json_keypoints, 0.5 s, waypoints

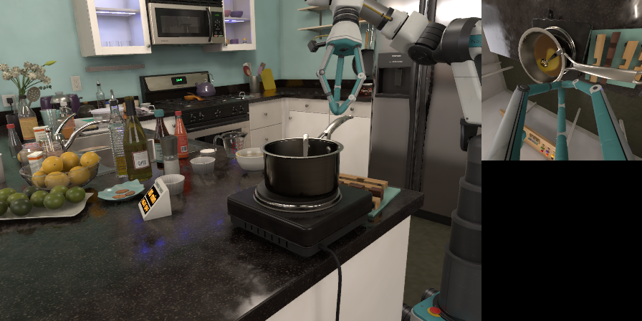R 563 -58 251, 36 27 -89, -93 19 -31, 0, tips 0 -6 199, 5 2 200, -5 2 200. Base. Camera 1134 529 371, -45 -85 -28, -87 48 -5
{"arm": {"points": [520.2, -91.0, 358.7, 572.3, -60.2, 254.6, 553.7, -56.5, 248.3], "thumb": [0.0, -6.2, 199.3], "index": [4.8, 2.2, 200.4], "middle": [-5.0, 2.2, 200.2]}, "base": [0.0, 0.0, 0.000]}

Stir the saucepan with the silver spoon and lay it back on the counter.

{"arm": {"points": [450.7, -28.6, 340.8, 508.1, -62.9, 240.7, 492.3, -55.5, 231.1], "thumb": [0.0, -2.0, 197.8], "index": [-1.9, -1.5, 197.6], "middle": [2.1, -1.6, 197.3]}, "base": [-0.1, 0.1, 0.000]}
